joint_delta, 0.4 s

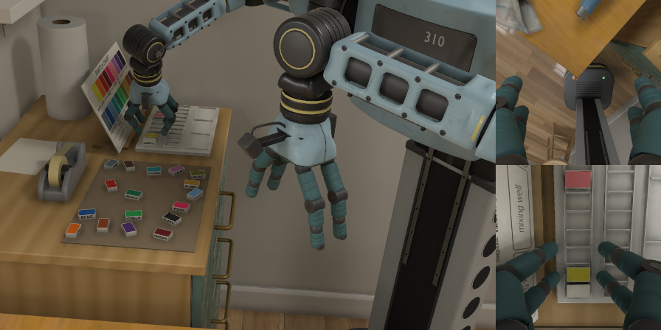R joints 96 101 -116 107 -109 84 49, 294 -549 843, -19 -23 -95, -79 62 0, 40, tips 19 -28 131, 19 28 131, -19 28 131, -19 -29 131. L joints 96 35 -83 106 -83 98 -18, 431 92 1027, 0 0 -100, 0 -100 0, 112, tips 19 66 131, 19 -66 131, -19 -66 131, -19 66 131. Torso joints 684. Base. Camera 872 551 1446, -54 -68 -49, -80 59 6

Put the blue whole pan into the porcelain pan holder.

R509400531506545552578499t500500500i500500500m500500499r500500500 L500500500499500500499500 B500500500
